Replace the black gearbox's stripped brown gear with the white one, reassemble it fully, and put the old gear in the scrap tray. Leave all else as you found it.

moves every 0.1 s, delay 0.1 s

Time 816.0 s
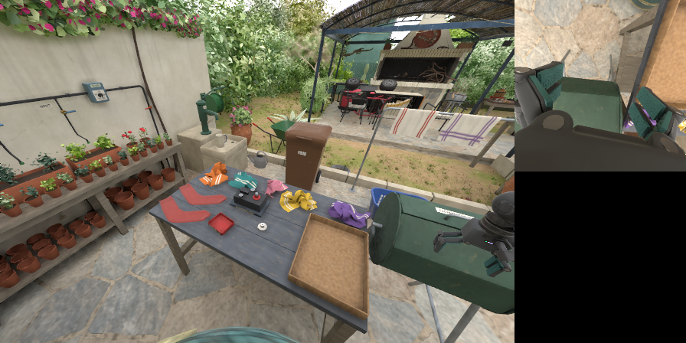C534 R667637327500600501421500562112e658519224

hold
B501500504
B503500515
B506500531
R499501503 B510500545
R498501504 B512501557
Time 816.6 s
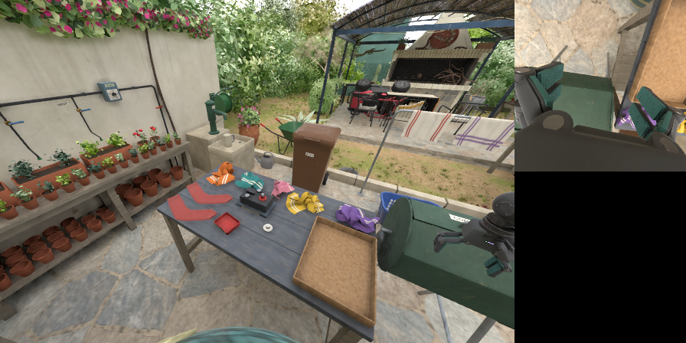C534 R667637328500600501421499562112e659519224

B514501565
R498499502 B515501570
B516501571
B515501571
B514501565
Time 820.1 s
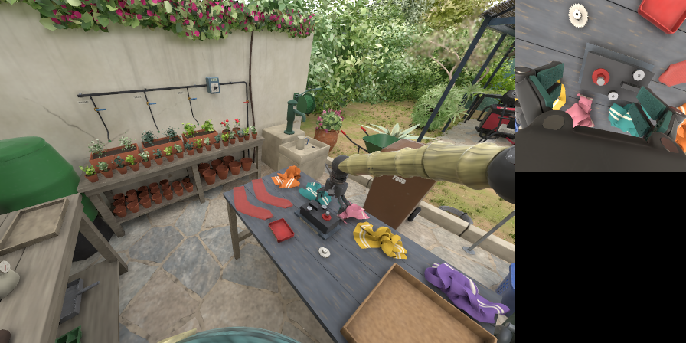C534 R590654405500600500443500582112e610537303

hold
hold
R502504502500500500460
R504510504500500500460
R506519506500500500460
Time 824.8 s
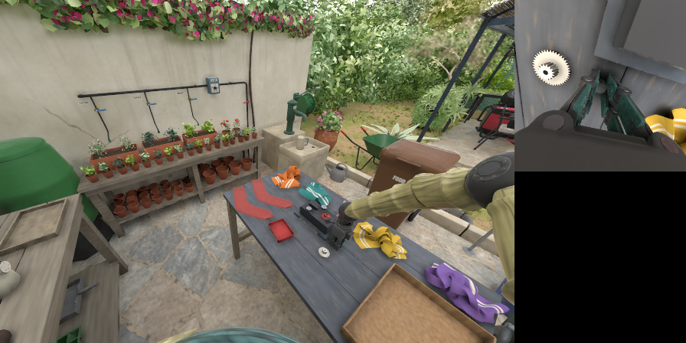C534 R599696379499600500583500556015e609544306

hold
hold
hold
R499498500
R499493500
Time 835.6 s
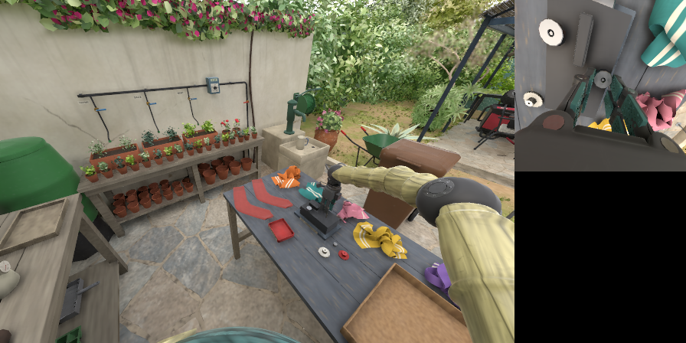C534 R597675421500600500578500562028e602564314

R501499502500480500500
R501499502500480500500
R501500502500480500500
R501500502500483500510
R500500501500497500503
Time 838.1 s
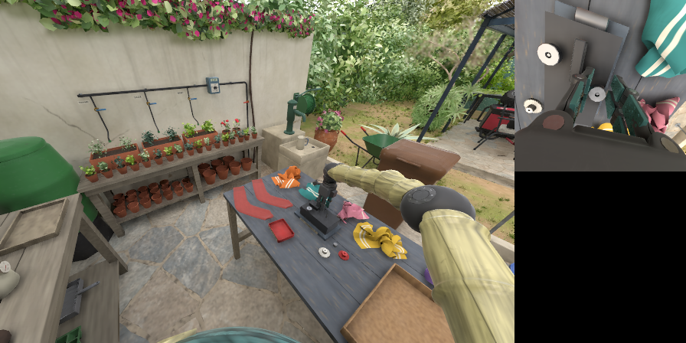C534 R597676421500600500583500556032e602568314

R500499487e507485495
R482499514e482507509
R474499533e465527519
R482500528
R499500511
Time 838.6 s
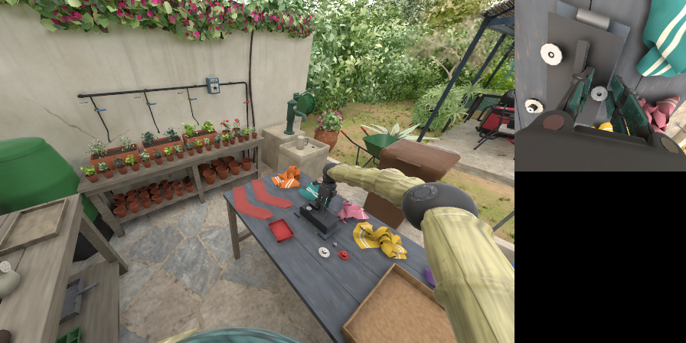C534 R592675428500600500583500556031e595572317

R518500485
R525499468
R516499472
R501499488
R483500513
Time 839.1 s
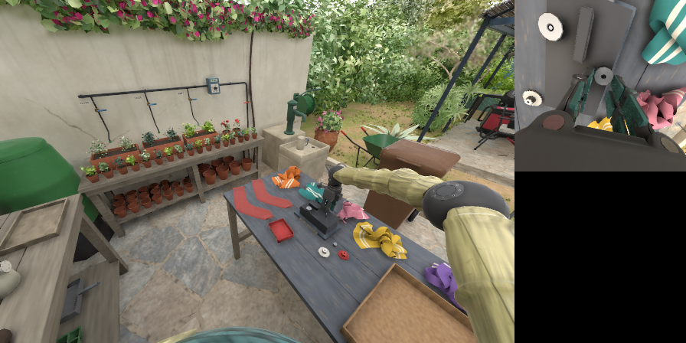C534 R597675421500600500583500556032e605564313

R474500532
R482500528
R498501512
R517500486e515486492
R525500468
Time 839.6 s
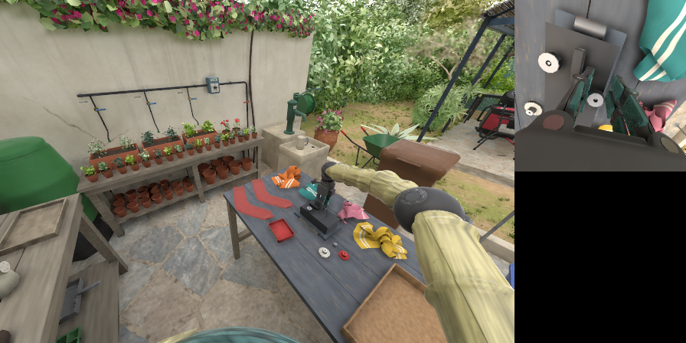C534 R594676427500600500583500556032e598571316

R516498472
R501498487
R483500513
R474500533
R482500529
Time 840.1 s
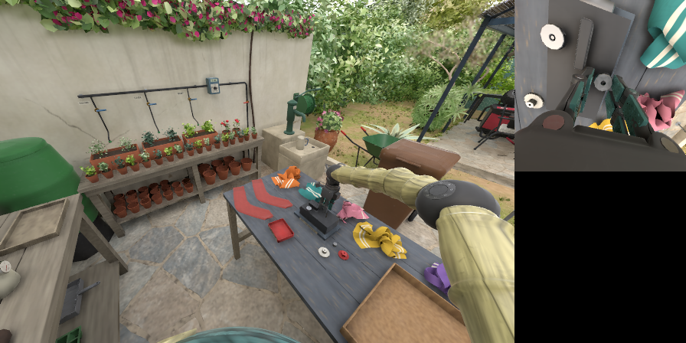C534 R593675426500600500583500556032e598569316

R499501511
R517500485
R525499468
R516498472
R500499488e507486495
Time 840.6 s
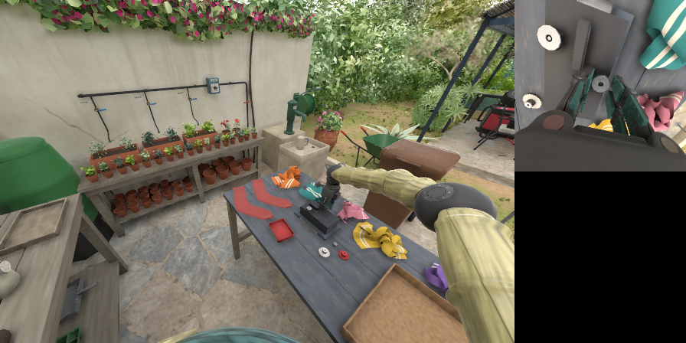C534 R598675421500600501583500556031e605565313

R483500513e482507510
R474500532e465527519
R482500529e470528515
R499501512e488514506
R517500486
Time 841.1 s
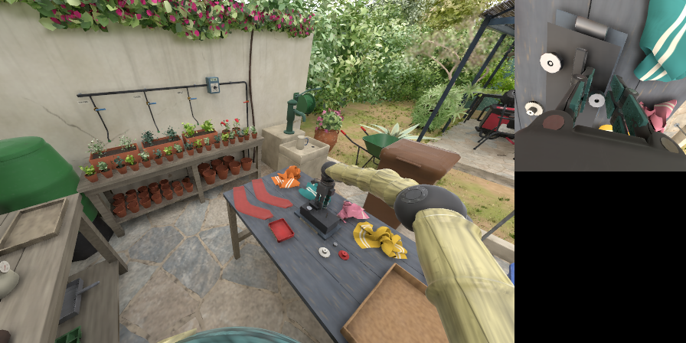C534 R592676429500600499583500556032e595573317

R525499468
R517499471
R501499487
R482500514
R473500533
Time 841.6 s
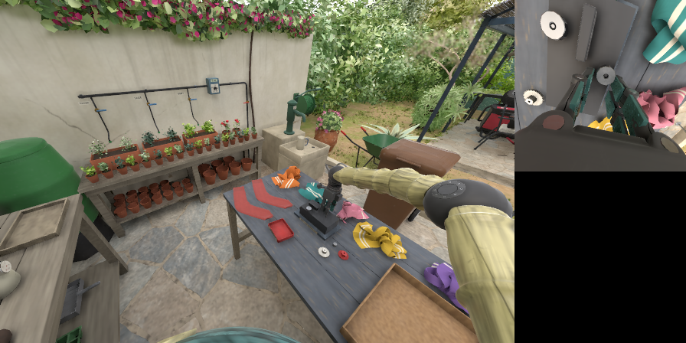C534 R595675422500600500583500556032e602566314

R482500528
R498499513
R511499495
R514500485
R509499487
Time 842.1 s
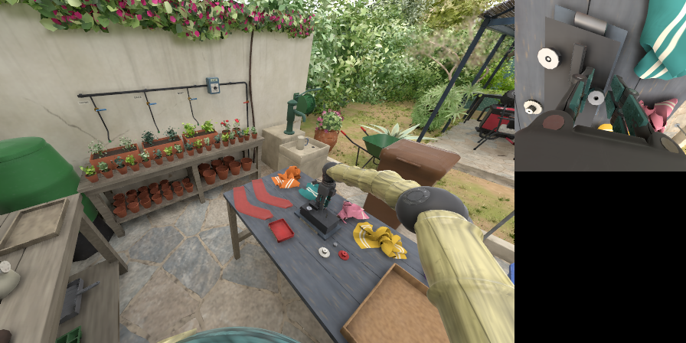C534 R595676426500600500583500556032e599571316

R502499493500500500488
hold
hold
hold
hold
R499498500500500500494
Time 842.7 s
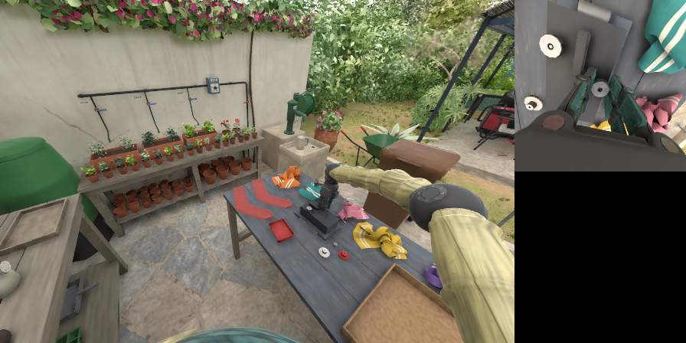C534 R595675425500600500583500556026e601569315

R499496500
hold
hold
hold
R500493500e499493499
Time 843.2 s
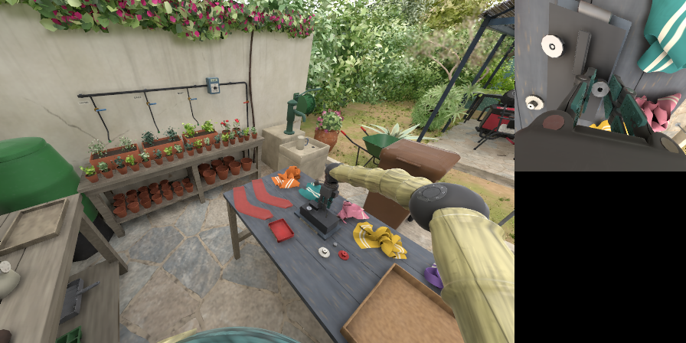C534 R595675425500600500583500556025e601568315

R499486498e499484498
R493480492e502475496
R484480484e506469492
R472487473
R463498463
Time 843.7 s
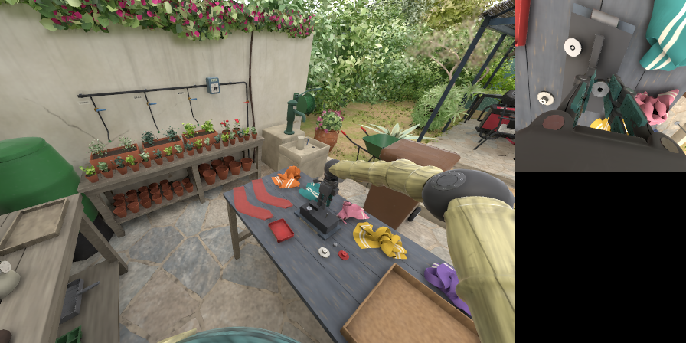C534 R588667418500600500583500556025e603554312

R457509458
R457515458e494474495
R458520459e489480499
R458523460e487485501
R458525459e483488504
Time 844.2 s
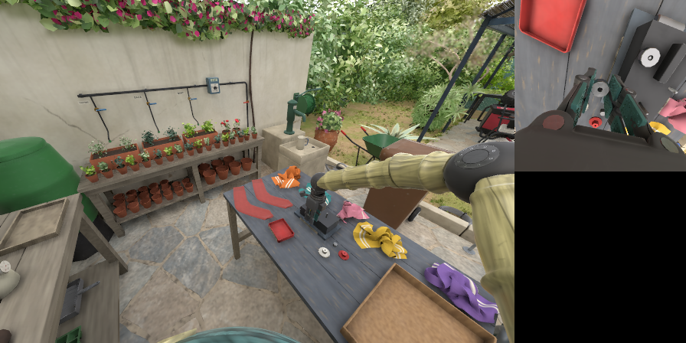C534 R565675396500600500583500556025e599541310

R459525460e480490505
R460526461e483497506
R465527465e490506506
R475528476e497514506
R486528486e507524505
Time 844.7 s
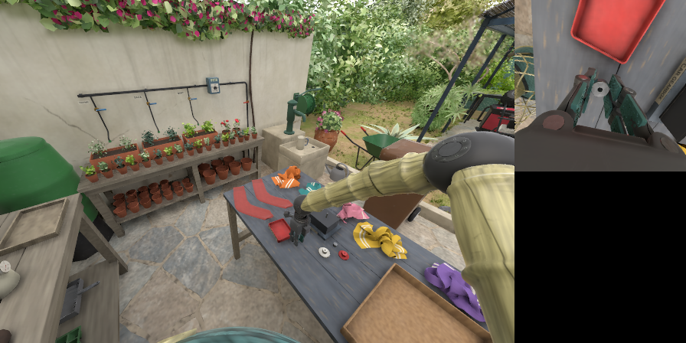C534 R546691376500600500583500556025e591541313

R495522495e509522503
R499514499
R499506500
hold
R500500500
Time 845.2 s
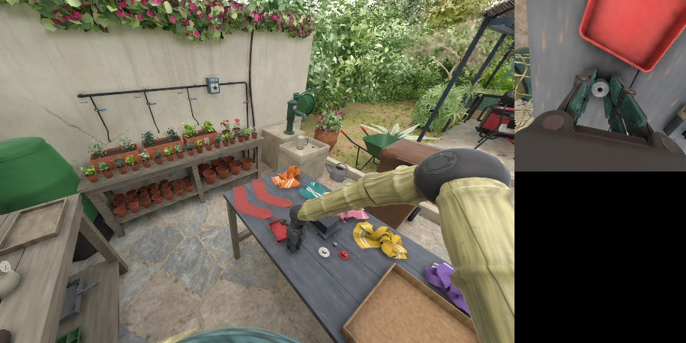C534 R545696376500600500583500556025e593548315

hold
R501500500500500500514
hold
hold
hold
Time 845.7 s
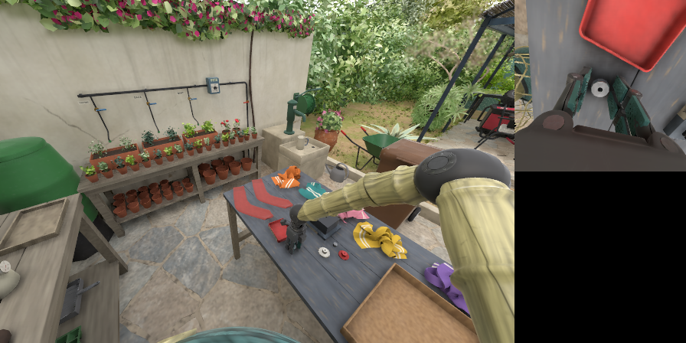C534 R545696376500600500583500556040e593548314

R500499500
R500493500
R501485501
R504475507
R508468516500500500496
R516468530
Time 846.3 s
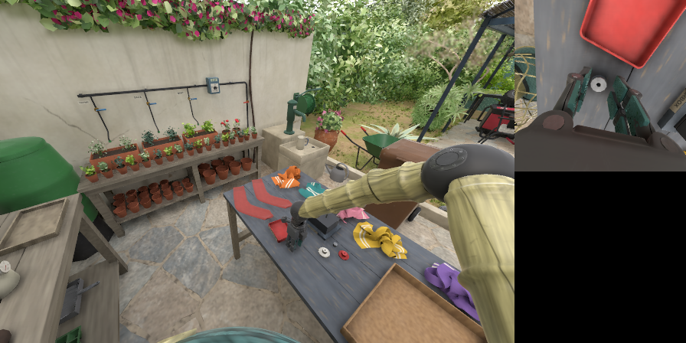C534 R546688378500600500583500556040e596543312

R522471543e511505497
R526474549e507512501
R527475551e504514502
R527477551e500519505
R527480552e496524508
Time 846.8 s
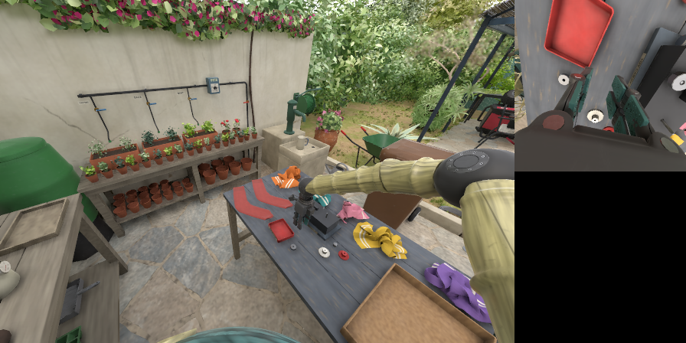C534 R559673402500600499583501556036e600549312

R526487549e491525509
R522493542
R515496531
R509498519
R504499509
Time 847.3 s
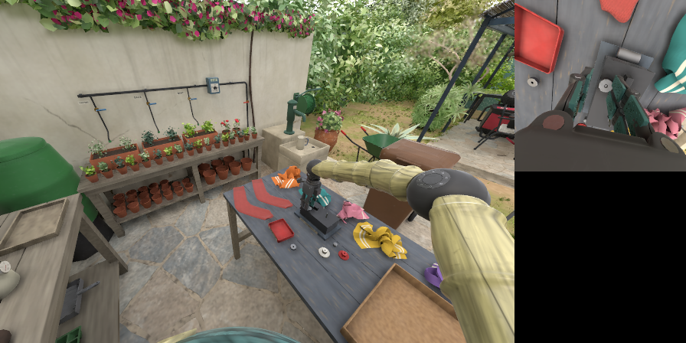C534 R571668423499600499583501556036e595562317

hold
hold
hold
R499507499
R498515498
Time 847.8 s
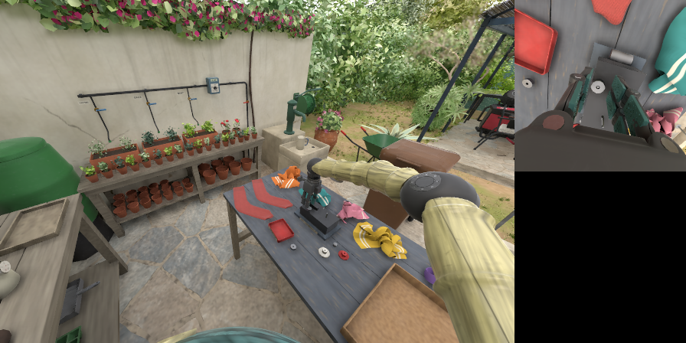C534 R571668425500600500583500556036e594563317

R498519498
R500516499
R501510500
R502504501
hold
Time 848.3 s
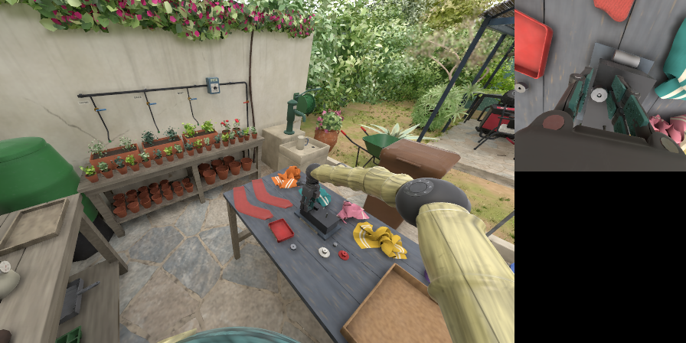C534 R571675424500600500583500556036e594568318

hold
R500500499500500500484
hold
R500499500
hold
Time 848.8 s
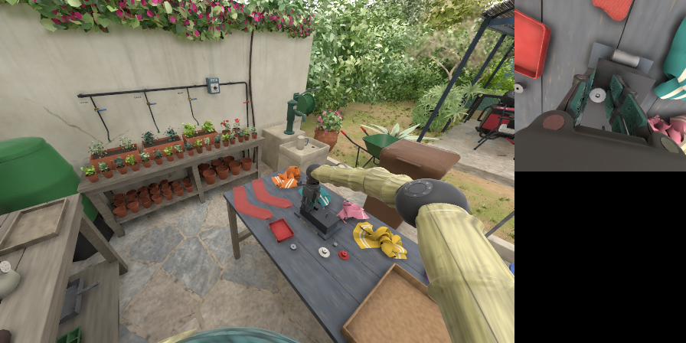C534 R571676424500600500583500556028e594568318

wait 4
R499498500
hold
hold
R498498499500492500500
R497498499500483500500
R497498499500480500500
R497498498500480500500
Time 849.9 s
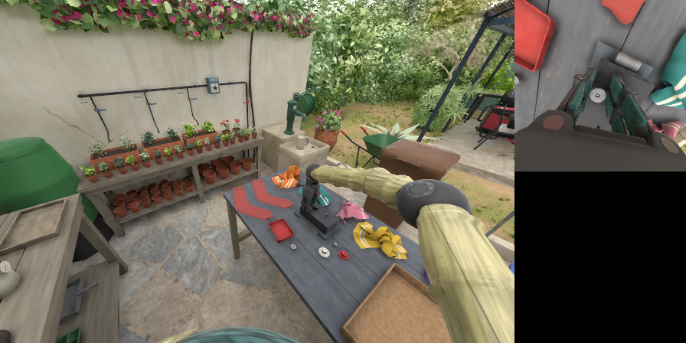C534 R570676424500600500568500573028e595568317

R497498498500480500500
R498498499500483501510e502500499
R499498500500496501503
R500499501500511500500
R501500502500518499500
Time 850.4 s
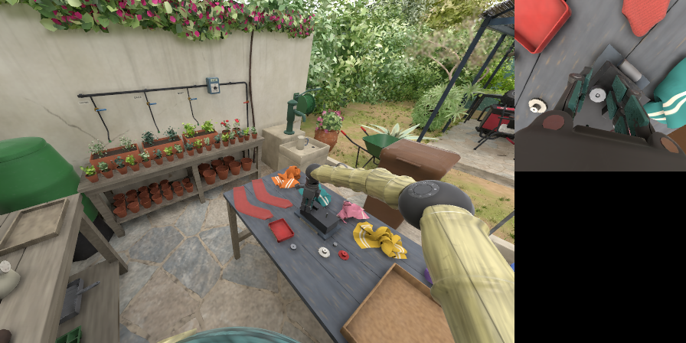C534 R570675424500600500560500580031e596568317

R501500503500520500500
R502500506500520500500
R504500507500518500500
R513500489500511500500
R523500471e530473484
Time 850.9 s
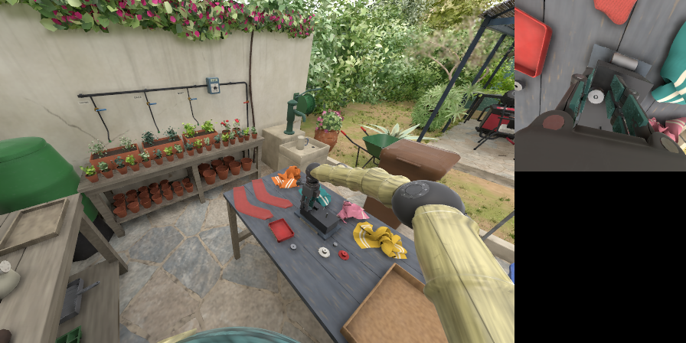C534 R573675424499600499582501557032e596568317

R517500471501501500500
R501499486
R482499514
R473500533
R482501529
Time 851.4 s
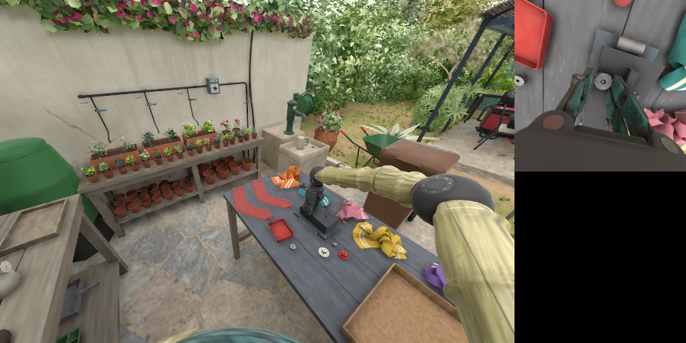C534 R571675423500600500583500555032e595566317

R499501511500499500500
R517500485
R525499468
R516499472
R500499488
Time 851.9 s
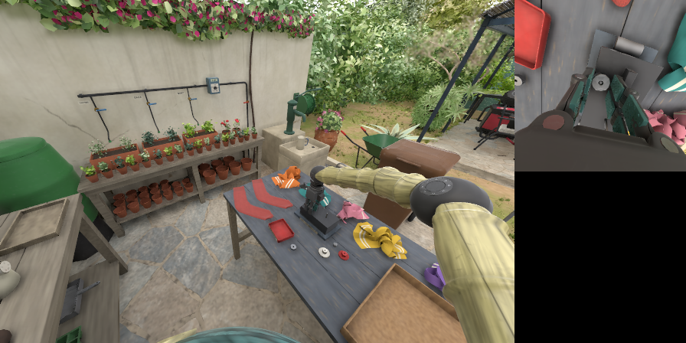C534 R576675418500600501583500556031e601563314

R483500513e481505509
R474500532
R482500528
R499500511
R517500486
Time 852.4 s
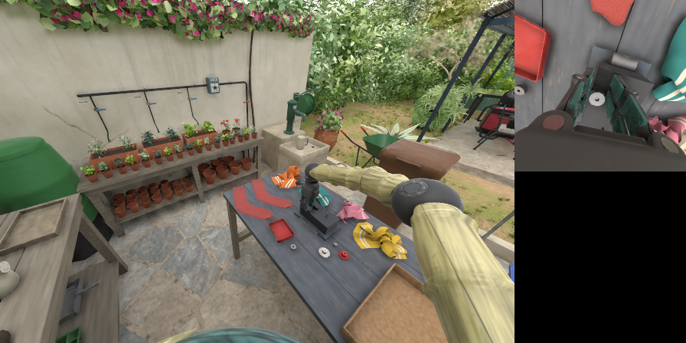C534 R571675426500600500583500556032e593569318

R524500468
R516499472
R501499488
R483500513
R474500532
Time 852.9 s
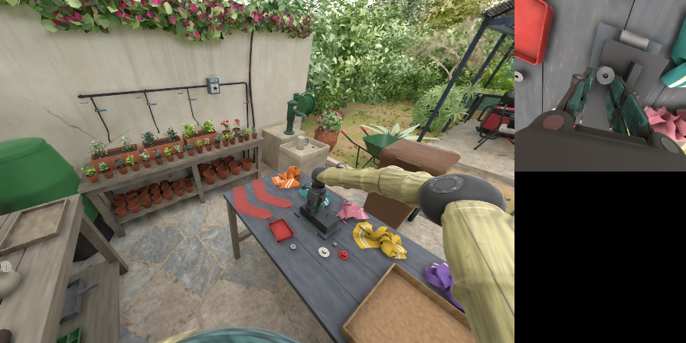C534 R573675421500600500583500556032e599563315

R482500528
R499501512
R517500486e516488492
R525500468
R517499471
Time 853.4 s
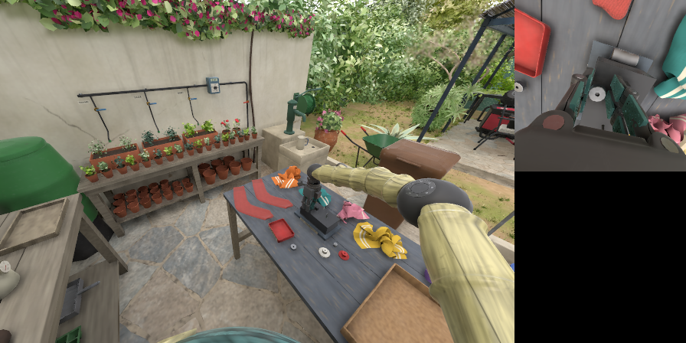C534 R575675420500600500583500556032e599564315

R500499487
R482500513
R474500532
R482501528
R499501511
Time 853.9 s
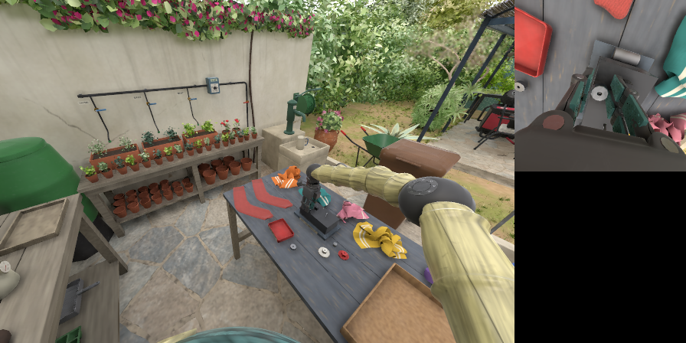C534 R570675426500600500583500556031e593568318

R517500486
R525499468e533475484
R516499471e525476486
R500499487e506488496
R483499514
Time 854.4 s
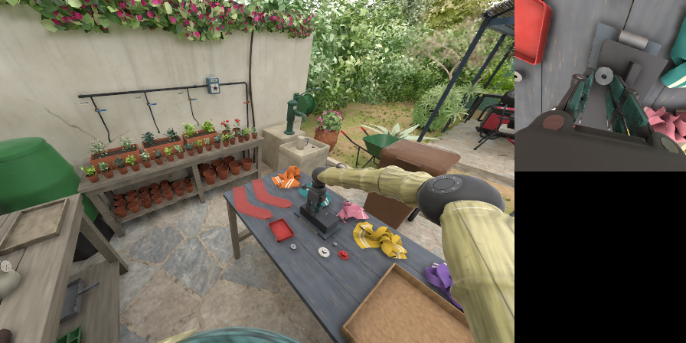C534 R575675417500600501583500556032e601561314

R474500532
R482500528
R499501511
R517500486
R524499468
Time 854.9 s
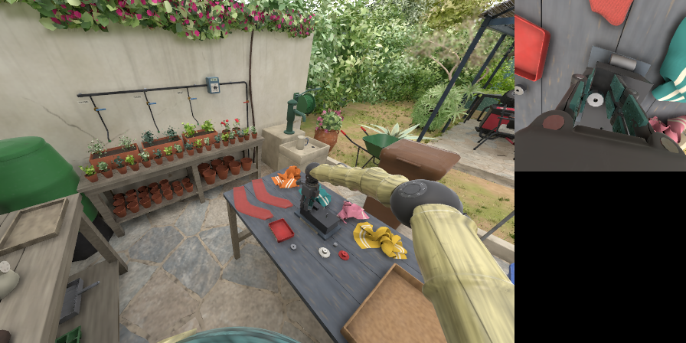C534 R574675422500600500583500556032e596567317

R516499472
R501499487
R483499513e481506510
R474500532e464523519
R482500528e471523515
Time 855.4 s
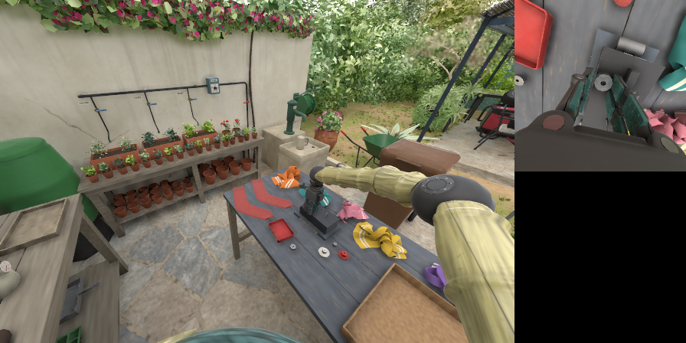C534 R571675423500600500583500556032e595566317

R499500511e490510506
R517500486
R524499469
R516499472
R502499486
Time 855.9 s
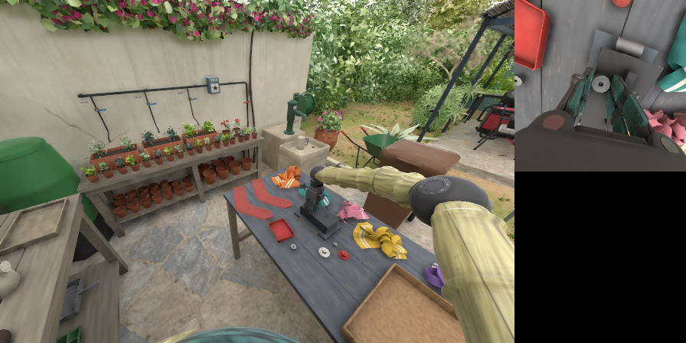C534 R576675418500600501583500556031e601562314

R489500504
R485500515
R490500513
R497500506
R502499501
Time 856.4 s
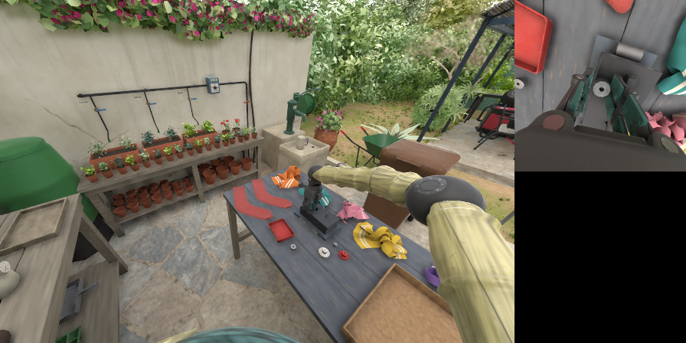C534 R573675421500600500583500556031e597565316

hold
hold
R499500500500500500488
hold
R500500500
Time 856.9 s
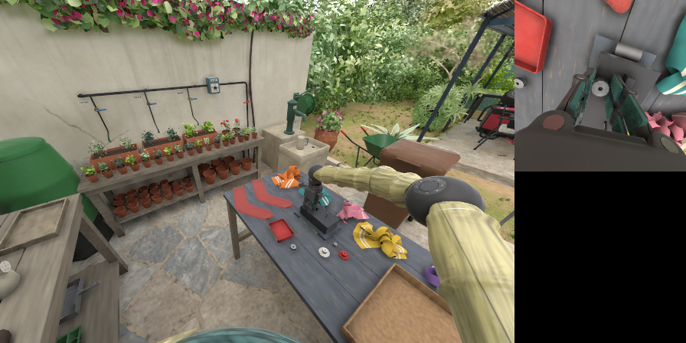C534 R573675422500600500583500556026e597565316

hold
hold
R500498500
R500497500
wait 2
R500499500
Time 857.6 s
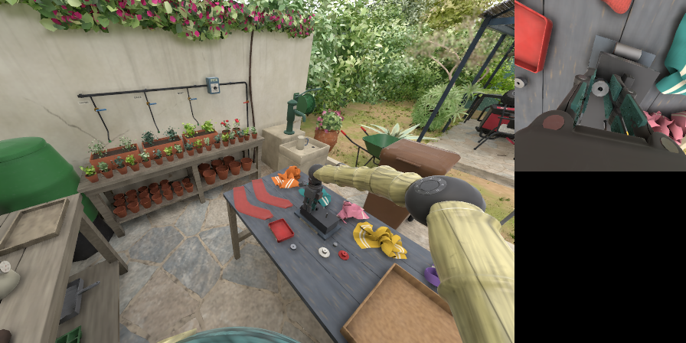C534 R573674422500600500583500556026e597564316

hold
R500498500
R500493500
R500486498
R502483490
R505484478
R509494462e524469482
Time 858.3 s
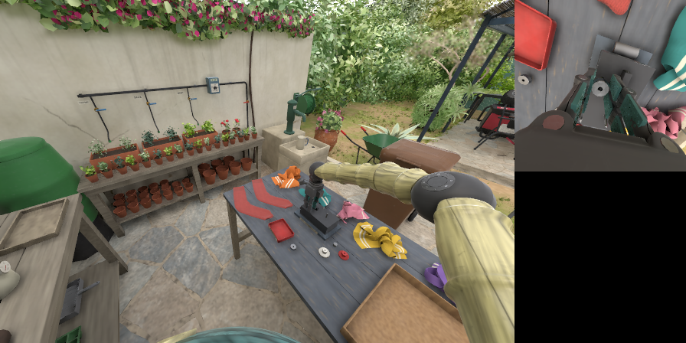C534 R574668417500600501583499556026e602557313

R513503449e529467477
R515509442
R515511441
R514515440
R514517440e523481477
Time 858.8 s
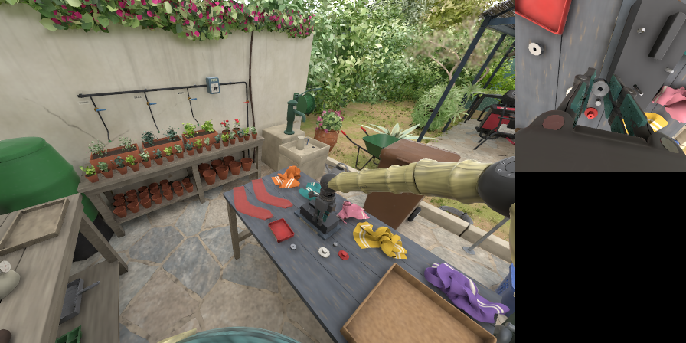C534 R581672391500600501583499556026e617541299

R514520442e519485480
R514523443e516489483
R513527445e514494486
R512529451e510498491
R508530466e504506499
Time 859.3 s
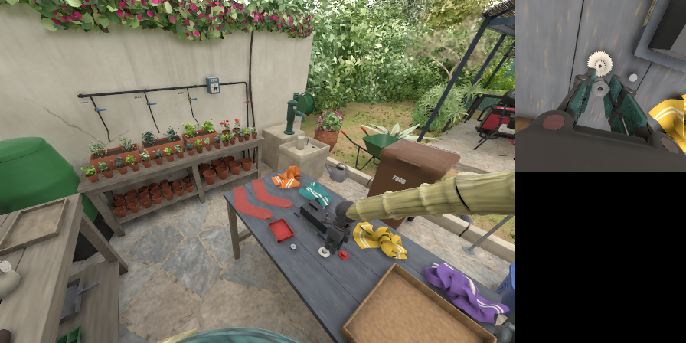C534 R588686358500600501583500556026e625536291

R504528481e500512505
R501521493e498512507
R500514498
R500507500
hold
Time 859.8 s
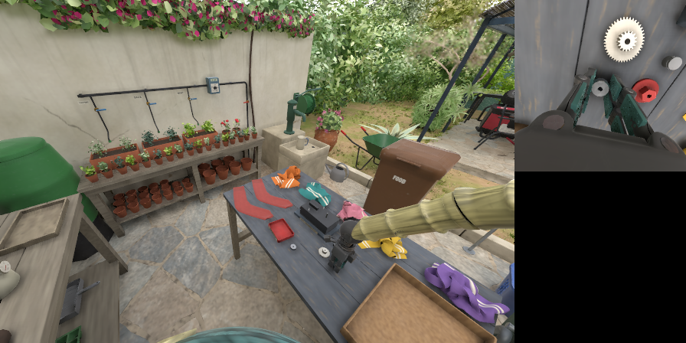C534 R590696353500600500583500556026e625540293

R500500500500500500504
hold
hold
hold
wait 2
R500501500500500500514
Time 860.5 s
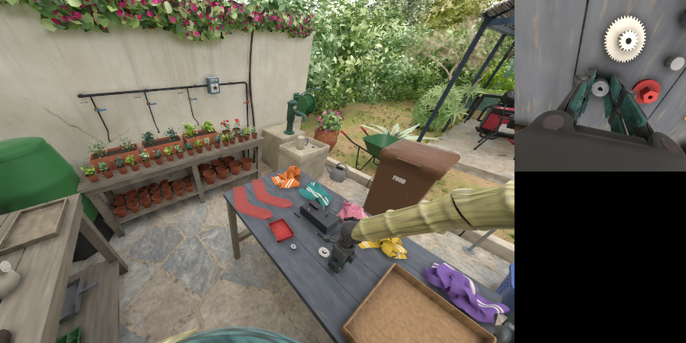C534 R590696353500600500583500556026e625540293

hold
hold
hold
R499498500
R500492500
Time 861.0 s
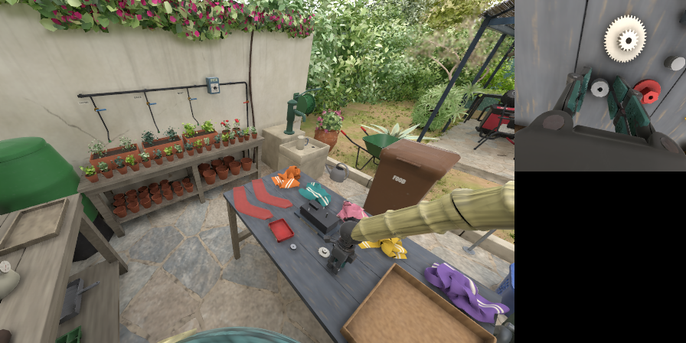C534 R590696353500600500583500556040e625541293

R500484502
R499473510
R497467521500500500491
R496466538
R494469552e491503509
